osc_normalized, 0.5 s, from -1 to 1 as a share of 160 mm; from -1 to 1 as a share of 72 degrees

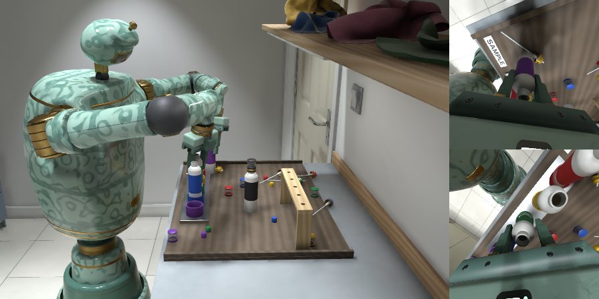R 343 47 108, -19 8 -98, 38 92 0, 46. L 327 253 97, -6 -20 -98, 97 -26 0, 37. Base. Camera 715 -1080 570, -23 92 -32, 97 24 0

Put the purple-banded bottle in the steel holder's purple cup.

[0.028, -0.018, 0.165, 0.000, 0.000, 0.000, 0.17, -0.003, 0.000, 0.005, 0.000, 0.000, 0.000, 0.41, 0.000, 0.000, 0.000]
